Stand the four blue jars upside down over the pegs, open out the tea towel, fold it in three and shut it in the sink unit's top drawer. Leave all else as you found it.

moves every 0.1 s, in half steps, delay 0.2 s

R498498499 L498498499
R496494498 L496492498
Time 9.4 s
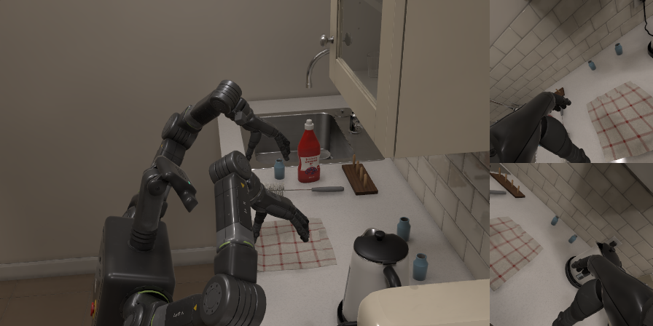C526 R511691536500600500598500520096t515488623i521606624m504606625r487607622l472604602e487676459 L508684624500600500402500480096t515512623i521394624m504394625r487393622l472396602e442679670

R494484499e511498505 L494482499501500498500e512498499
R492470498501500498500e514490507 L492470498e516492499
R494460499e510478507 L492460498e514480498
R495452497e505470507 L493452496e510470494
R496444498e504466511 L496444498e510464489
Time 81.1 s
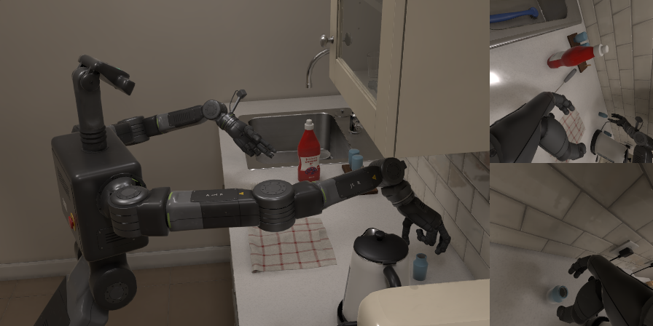C526 R604716558500600500590500457064t515507624i523586626m506586625r490540566l478539559e509669535 L508694669545500411443424471064t515493624i524414626m506413626r490459566l479461559e395695714

R496548498t500511500i500488500m500488500
R496526500t500510500i500488500m500489500
R496506500t500509500i500494500m500495500
Rt500499500m500499500
Rt500505499i500497499m500497499r500500499
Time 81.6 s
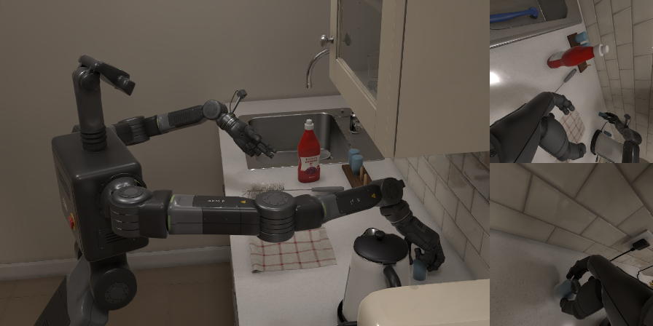C526 R604730557500600500590500457033t515522624i523570626m506570625r490540566l478539559e509676534 L508694669545500411443423471064t515493624i524414626m506413626r490459566l479461559e396695714

Rt501511497i499493498m500493497r500500497l501500497
Rt501517496i499492498m500492497
R498498499r500500497
Rt501518496i499491498m500491498r500500497l501500498
Rt501517496l501500498
Rm500491497r500500497l500500498
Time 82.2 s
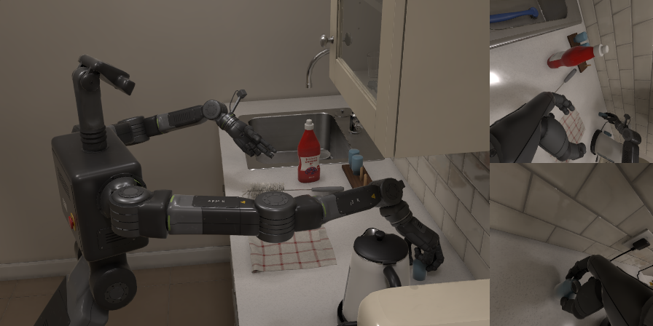C526 R604730557500600500590500457030t515523624i524568625m506569625r490540563l479539557e509676534 L508694669545500411443423471064t515493624i524414626m506413626r490459566l479461559e396695714

Rl500500498
Rr499500497l500500498
R497492501
R494464504502500501500r500501498l500501498
R488434510504500502500
R471420526512500506500
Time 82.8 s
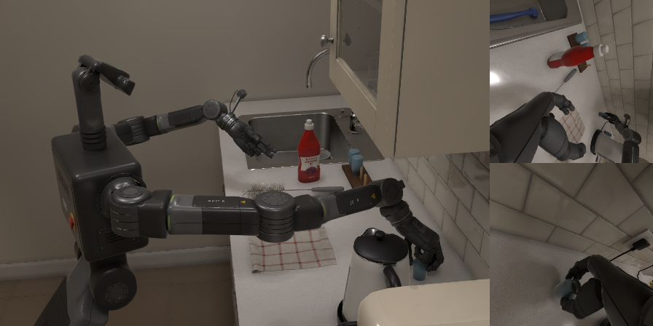C526 R604730557500600500590500457030t515523624i524568625m506568625r490540559l479540553e509676534 L508694669545500411443423471064t515493624i524414626m506413626r490459566l479461559e396695714

R453428544520500510500r499501499l500501499e497464474
R441446558527500514500e495472470
R434466568531500518500
R430478572533500519500r500501499l500501500
R430482572533502519500
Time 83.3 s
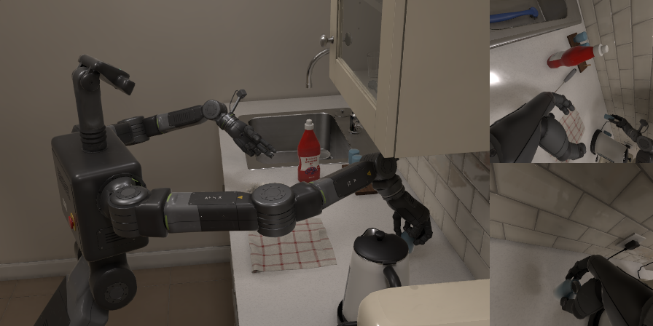C526 R595713566493599514590512458030t515523624i524568625m506568625r490542557l478541551e509668528 L508694669545500411443424471064t515493624i524414626m506413626r490459566l479461559e395695714

R427482573533502519500
R427482573533500519500
R427484573536500518500e500508487
R430484572535500520500
R429484574533500519500
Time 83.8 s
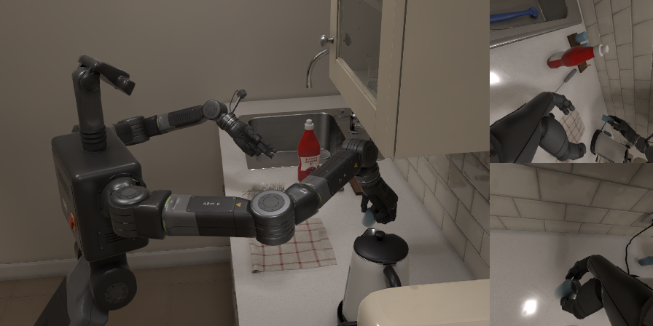C526 R576708587478588542585538465030t515523624i524568625m506568625r490542556l478542551e508670522 L508694669545500411443423471064t515493624i524414626m506413626r490459566l479461559e396695714

R428486576533500519500
R426484575535502520500
R427484573534502517500
R429486574534500517500e498522499
R430486572533500519500
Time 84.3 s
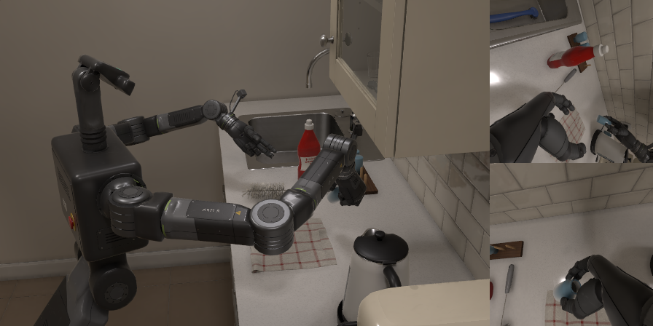C526 R557703608465566567577561480030t515523624i524568625m506568625r490542556l478542551e507675519 L508694669545500411443423471064t515493624i524414626m506413626r490459566l479461559e396695714

R429484574535500520500
R429486574534500517500
R428486576534502517500
R426486575534502517500e500530518
R427486573534500517500
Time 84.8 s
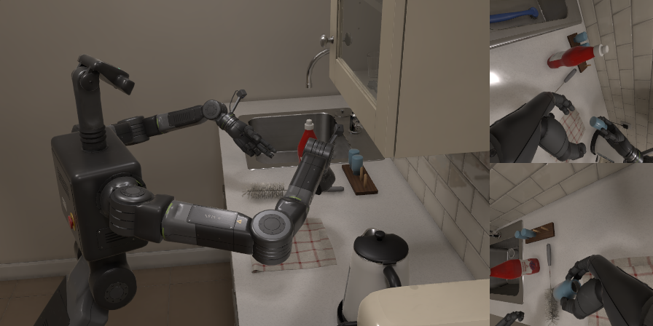C526 R538699629457536583565576501030t515523624i524568625m506568625r490542556l478542551e507682520 L508694669545500411443424471064t515493624i524414626m506413626r490459566l479461559e396695714

R432486568529500517500
R445488555524500514500
R463492537518500509500
R479496519511500505500
R490496506
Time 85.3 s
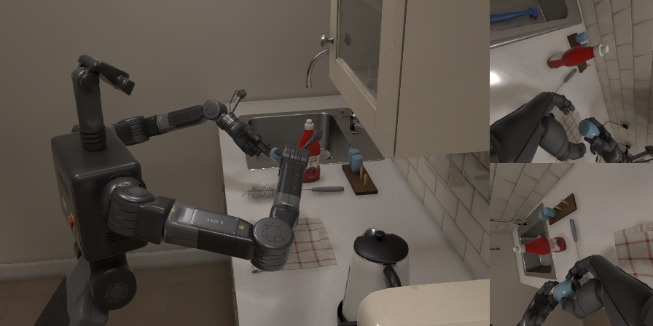C526 R520694648455505589553582522030t515523624i524568625m506568625r490542556l478542551e506690526 L508694669545500411443423471064t515493624i524414626m506413626r490459566l479461559e396695714

hold
hold
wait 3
R499498497 L497498496
hold
R499498497
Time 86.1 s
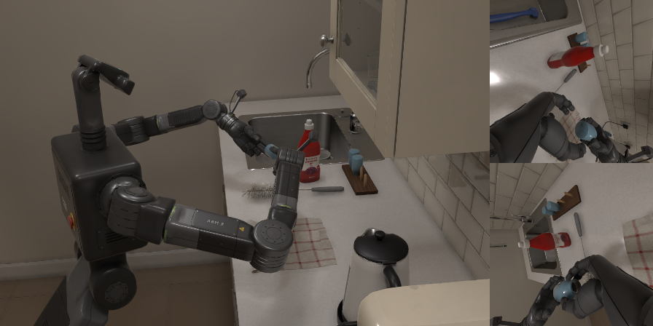C526 R517694651455500589551582526030t515523624i524568625m506568625r490542556l478542551e506692527 L508694669545500411443424471064t515493624i524414626m506413626r490459566l479461559e396695714

hold
Rt502518495r500501499
L501498494t500497500i500502500m500503500
L511498474500502500500t500492500i500507500m500508500
L521496455t500488500i500511500m500512500
L524498449500502500500t500489500i500511500m500512500
L518498455t500490500i500512500m500512500
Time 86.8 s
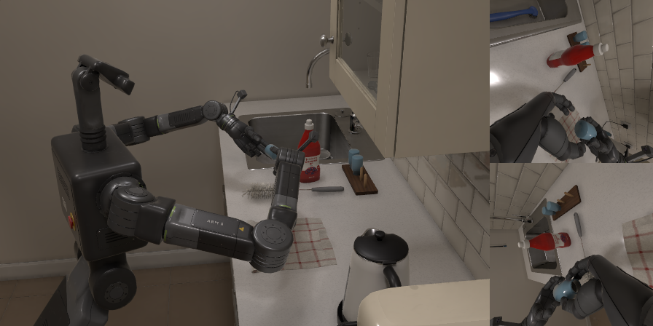C526 R517694651455500589551582526030t516523624i524568625m506568625r490543556l478542551e506692527 L509694667545500411442423471059t515490624i524416626m506416626r490459566l479461559e397696713

L508498475t500491500m500506500
L502496492t500492500i500506500m500506500
Lt500499499i500503499m500502499
Lt500493498i499506498m500505498r500500498l500500499
Lt501486496i499508498m500508497r500500497l500500497
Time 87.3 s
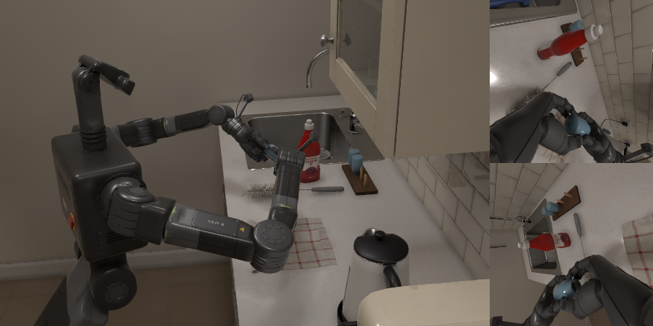C526 R517694651455500589551582526030t516523624i524568625m506568625r490543556l478542551e506692527 L513694658544500410442423472032t515478625i524430626m506430626r490459566l479461559e403696711

Lt501483496i499508498
Lt502482496i499509498m500508498r500500497l501500497
Lr500500497
Lm500509497l501499498
Lt501483496r500500497l500500498
hold
Lr500499497l500500498
